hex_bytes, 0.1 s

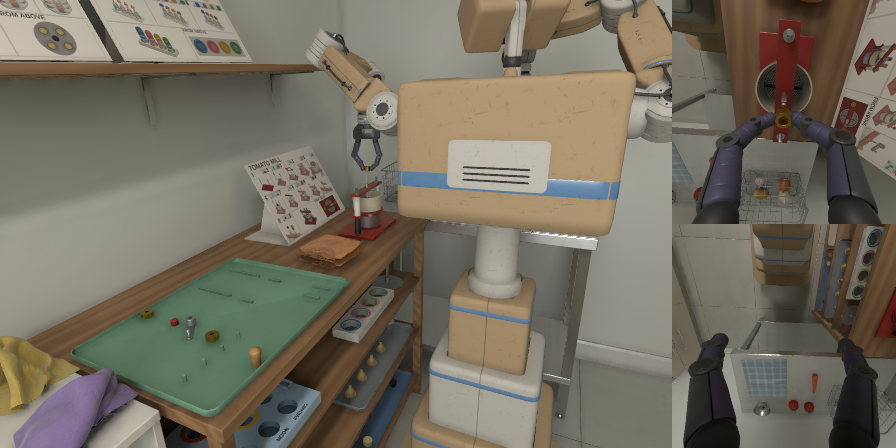R 487 190 1188, 0 100 0, -88 0 47, 126, tips 0 -74 146, 0 74 147. L 93 291 1432, -1 100 0, -93 -1 35, 13, tips 0 15 145, 0 -15 146. Base. Camera 518, -2 33 94, 100 5 0

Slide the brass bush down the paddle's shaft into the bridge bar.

800800800800800800000800800800800800800809802805800800800FFC800800800800800800800800800
